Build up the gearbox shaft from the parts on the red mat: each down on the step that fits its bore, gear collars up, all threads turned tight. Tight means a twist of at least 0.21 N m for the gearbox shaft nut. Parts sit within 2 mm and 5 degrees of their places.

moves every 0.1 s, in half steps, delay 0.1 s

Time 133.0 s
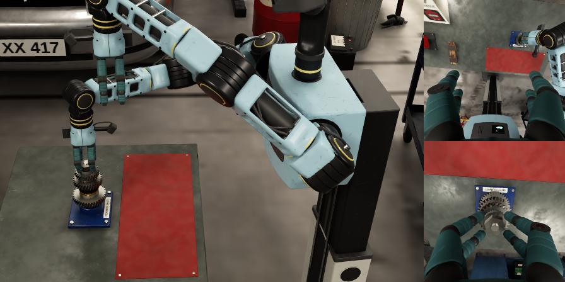C536 R422772599500600500523500403031t519476631i519524631m481524631r481476631e487720639 L452678551500600500485500599112t519566631i519434631m481434631r481566631e514652516

R503498499501362498500t500501500i500499500m500499500r500501500
R503498499501362498500t500505499i500492498m500492498r500508498
R503496499500376500500t500503501i500497501m500497501r500503501
R504498498500414500500
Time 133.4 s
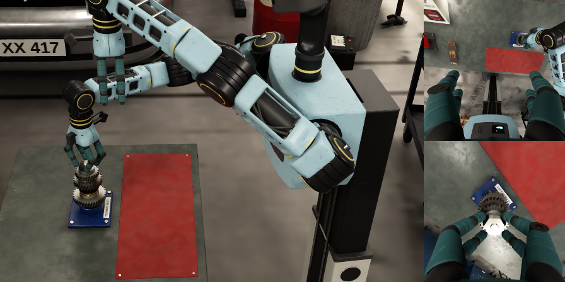C536 R422772599500600500586500449025t519479630i519521630m481521630r481479630e487718640 L452678551500600500485500599112t519566631i519434631m481434631r481566631e514652516

R504498498500454500500t500503500i500498501m500498501r500497501
R504498498500482500500t500504501i500497501m500497501
Rt500505500i500496500m500496500
Rt500504500i500495500m500495500
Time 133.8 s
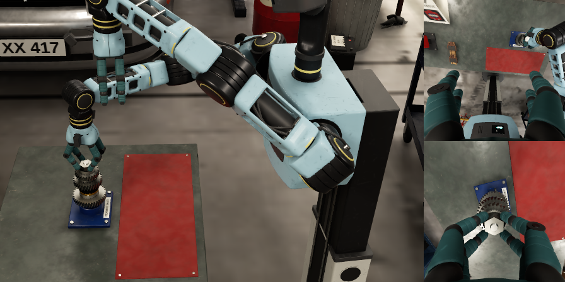C536 R422772599500600500599500485017t519484631i519517631m481517631r481480631e487718640 L452678551500600500485500599112t519566631i519434631m481434631r481566631e514652516

Rt500505500i500495500m500495500
Rt500502499i500498499m500498499r500502499
R503498499500504500500t500506497i500492496m500491496r500510497
R503498499500536500500t500510495i500485493m500484493r500517495e498496496
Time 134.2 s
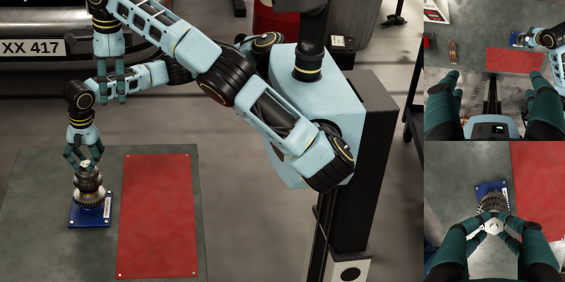C536 R422772598500600500599500486009t519488631i519513631m481514631r481479631e487718640 L452678551500600500485500599112t519566631i519434631m481434631r481566631e514652516

R503498499502578501500t500512494i500483491m500481491r500518493
R501496498502612501500i500485493r500513495
R501496498502628501500t499510496
R503496499499632502500m500483492
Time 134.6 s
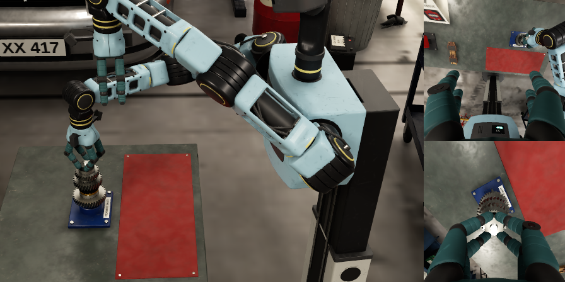C536 R422772598500600500588500453001t519491629i519509629m481511630r481487629e487718640 L452678550500600500485500599112t519566631i519434631m481434631r481566631e514652516

R503496499499634502500t499509497
R503496499499636502500
R503496499500636500500
R503496499500636500500e499506490
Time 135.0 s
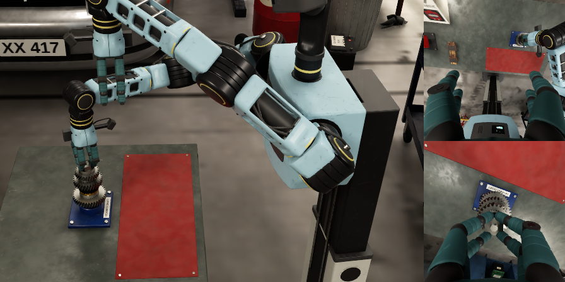C536 R422772598500600500531500405001t519492629i519509629m481511630r481487629e487720639 L452678550500600500485500599112t519566631i519434631m481434631r481566631e514652516

R502496501500634500500
R502496501500634500500
R502496501500634500500
R503496502500634500500
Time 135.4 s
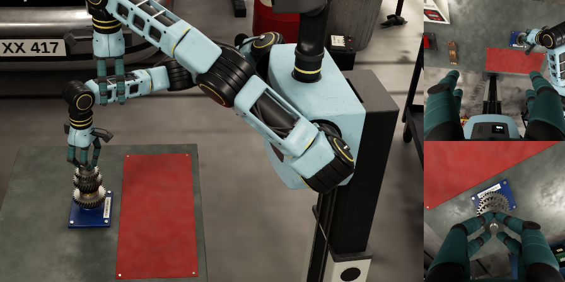C536 R422772598500600500455500411001t519492630i519509629m481511630r481487629e488722638 L452678550500600500485500599112t519566631i519434631m481434631r481566631e514652516

R503496502499634502500
R504496500501634503500t499509496i500486493r500512495
R504496500502634501500
R504496500500634500500
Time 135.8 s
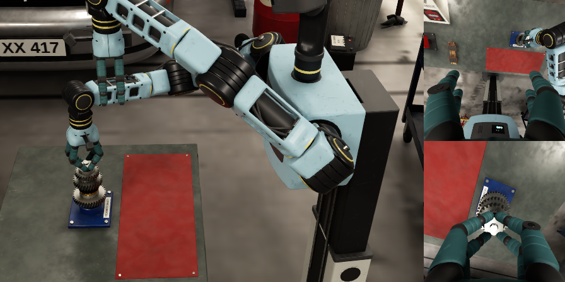C536 R422772598500600500405500468001t520492630i519509629m481511630r481487629e488725636 L452678550500600500485500599112t519566631i519434631m481434631r481566631e514652516

R504496500500634500500e501508487
R504496500499636502500
R506496501502634501500
R507496500502616501500
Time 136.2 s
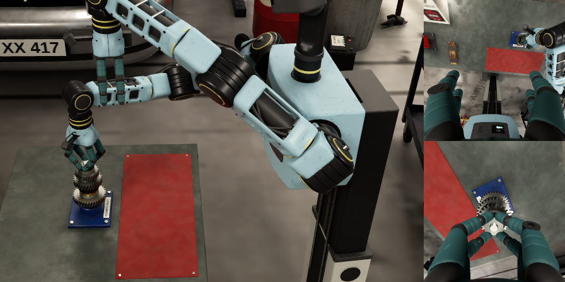C536 R421772598500600500410500544001t520492630i519509629m481511630r481487629e489727635 L452678550500600500485500599112t519566631i519434631m481434631r481566631e514652516

R505496499500594500500
R505494499500578500500
R505494499500570500500
R505494499502568501500
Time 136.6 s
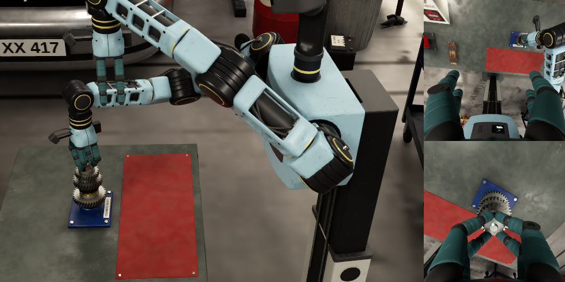C536 R422772599500600500451500587001t520492630i519508629m481511630r481487629e490729633 L452678551500600500485500599112t519566631i519434631m481434631r481566631e514652516

R505494499502566501500
R505494499502566501500
R505494499500566500500
R505494499500566500500
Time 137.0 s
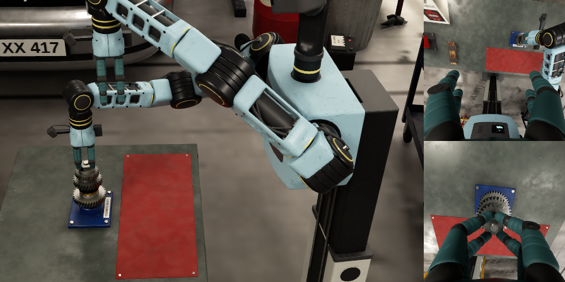C536 R422772599500600500488500599001t520491630i519508629m481511630r481488629e490731631 L452678551500600500485500599112t519566631i519434631m481434631r481566631e514652516

R505494499500566500500
R505494499502550501500
hold
hold
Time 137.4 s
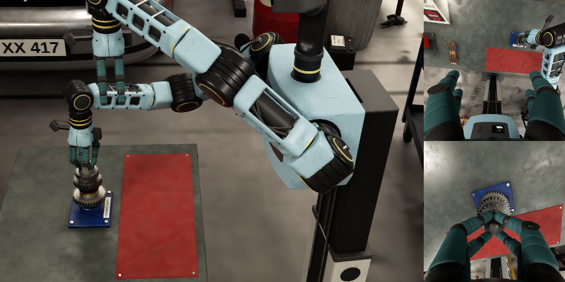C536 R422772599500600500523500597001t520490630i519507629m481511630r481488628e491732629 L452678551500600500485500599112t519566631i519434631m481434631r481566631e514652516

hold
R505498499500500500500
hold
hold
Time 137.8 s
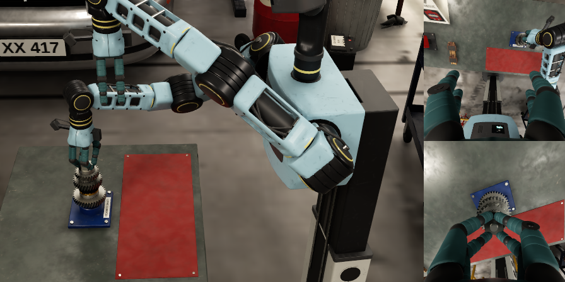C536 R422773599500600500527500596001t520490630i519507629m481511630r481488628e491732629 L452678551500600500485500599112t519566631i519434631m481434631r481566631e514652516

hold
hold
R505496499500500500500t499509496i500490496m500486494r500508497
R505496499500498500500t500504499i500496499m500494498r500503499
R505496499500496500500t500499500i500501500m500501500r500499500
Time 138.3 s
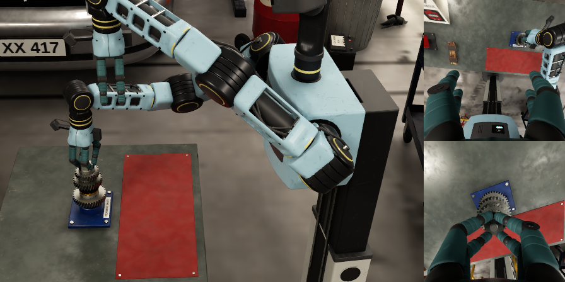C536 R422772599500600500526500597001t520490630i519508629m481511630r481488629e491732629 L452678551500600500485500599112t519566631i519434631m481434631r481566631e514652516

R505498499500496500500t500497500i500503500m500503500r500497500
R505498499500494500500t500495500i500505500m500505500r500495500
R505494499500494500500t499483500i500518501m500515500r500483501
R504470498t499472500i500533500m500529499r500468501
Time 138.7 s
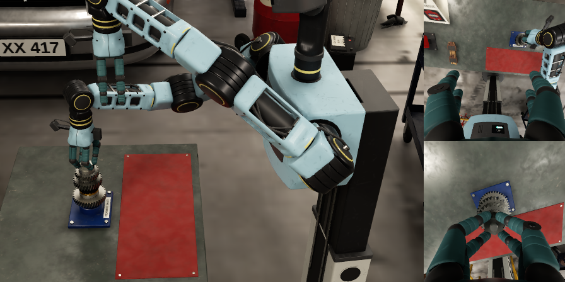C536 R422772599500600500522500597008t520486630i519511629m481515630r481485629e491732629 L452678551500600500485500599112t519566631i519434631m481434631r481566631e514652516

R505442499t499475500i500535499m500523500r500467500
R517416498t499487500i500520500m500514500r500485501
R532404500i500505500r500499500e491476525
R566412501i500497501r500506501e498470568
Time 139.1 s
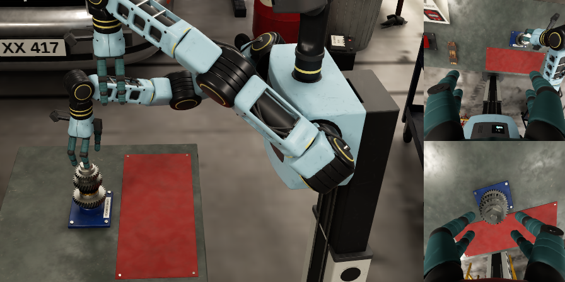C536 R423763599500600500521500598065t519461631i519542630m481538631r481456630e490730630 L452678551500600500485500599112t519566631i519434631m481434631r481566631e514652516

R596428505i500496501e509464602
R621446507501500498500e521462613
R629458507e526464600
R614466506e523466577
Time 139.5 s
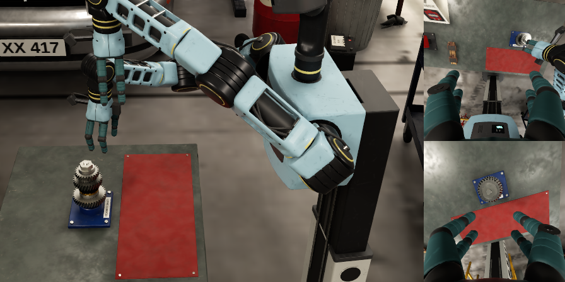C536 R438751599497600501521500598061t518461631i519539631m481538631r481462631e491726644 L452678551500600500485500599112t519566631i519434631m481434631r481566631e514652516

R590476503e518474554
R557484501
hold
R512498500500500496500
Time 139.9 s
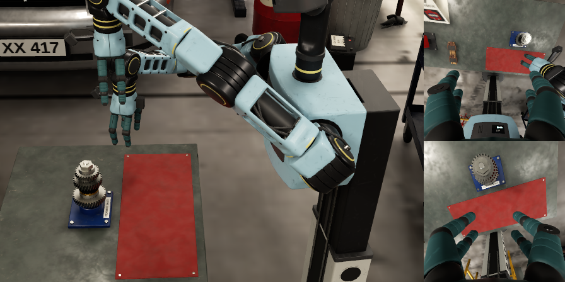C536 R451747600498600501521500598061t518461631i519538631m481538631r481462631e495721655 L452678551500600500485500599112t519566631i519434631m481434631r481566631e514652516

hold
hold
R504498498
hold
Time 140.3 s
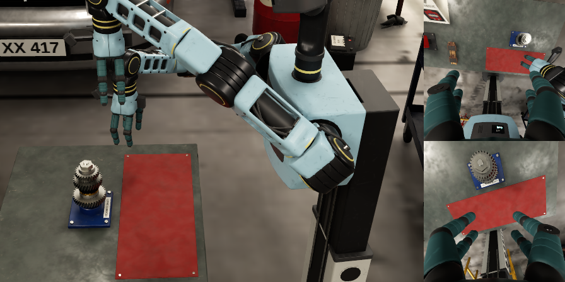C536 R452747600500600501521499598061t518461631i519538631m481538631r481462631e495721656 L452678551500600500485500599112t519566631i519434631m481434631r481566631e514652516

hold
hold
hold
hold
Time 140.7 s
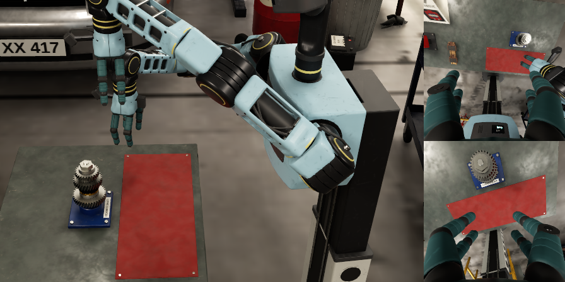C536 R452747600500600501521499598061t518461631i519538631m481538631r481462631e495721655 L452678551500600500485500599112t519566631i519434631m481434631r481566631e514652516

hold
hold
hold
hold
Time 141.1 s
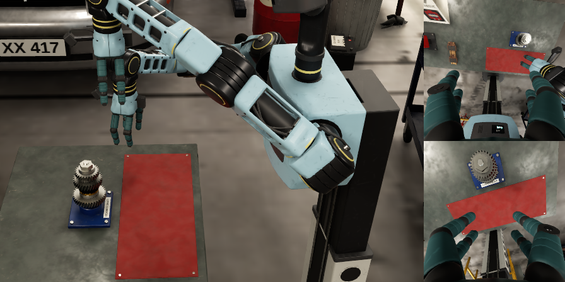C536 R452747600500600501521499598061t518461631i519538631m481538631r481462631e495721655 L452678551500600500485500599112t519566631i519434631m481434631r481566631e514652516

done
